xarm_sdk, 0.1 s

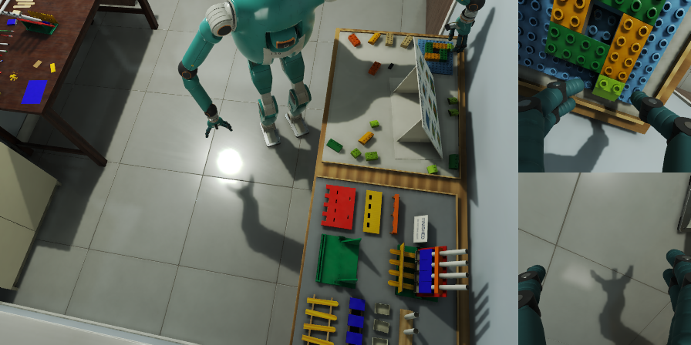R 73 -418 340, 0 -1 -100, 1 100 -1, 126, tips 0 -75 146, 12 74 147, -12 74 147. L 345 748 833, 2 -4 -100, -98 21 -2, 55, tips 0 37 146, 12 -30 148, -12 -40 147. Base. Camera 1305 -367 2304, -41 4 -91, 32 94 -10
right.set_servo_cartesian([73.3, -418.4, 340.1, -179.6, 0.0, 179.6])
right.set_gripper_position(850)
right.move_thumb(0.0, -74.9, 145.6)
right.move_index(11.5, 73.7, 146.7)
right.move_middle(-11.5, 73.7, 146.7)
left.set_servo_cartesian([345.0, 747.6, 833.1, -178.7, -1.9, -101.9])
left.set_gripper_position(373)
left.move_thumb(0.0, 37.3, 145.8)
left.move_index(11.5, -30.2, 148.0)
left.move_middle(-11.5, -40.1, 146.7)
base.move(0.0, 0.0, 0.0)

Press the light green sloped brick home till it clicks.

right.set_servo_cartesian([72.9, -418.6, 339.8, -179.6, 0.0, 179.6])
right.move_index(11.5, 73.6, 146.8)
right.move_middle(-11.5, 73.6, 146.8)
left.set_servo_cartesian([357.4, 742.7, 844.1, -177.0, -1.3, -101.9])
left.set_gripper_position(442)
left.move_thumb(0.0, 40.8, 145.8)
left.move_index(11.5, -40.2, 147.0)
left.move_middle(-11.5, -42.1, 146.7)
base.move(-0.2, 0.1, 0.0)
